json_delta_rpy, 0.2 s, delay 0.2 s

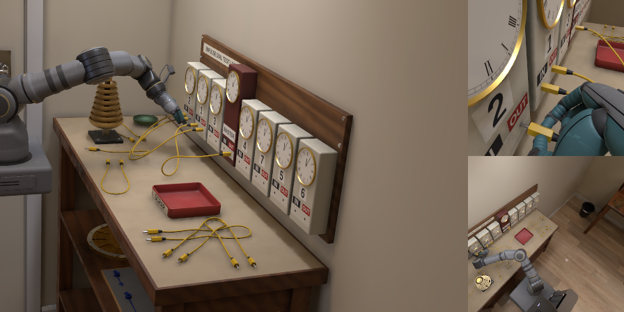R 607 90 100, 63 10 -77, -2 -99 -14, 2, tips 15 27 90, 16 45 92, 5 38 53. Base. Camera -142 -1950 760, 39 86 -33, 92 -38 9

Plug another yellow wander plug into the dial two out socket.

{"arm": {"position": {"x": 3.7, "y": 0.2, "z": 0.2}, "rotation": {"roll": 0.0, "pitch": 0.0, "yaw": 0.2}, "grip": 0.00}}
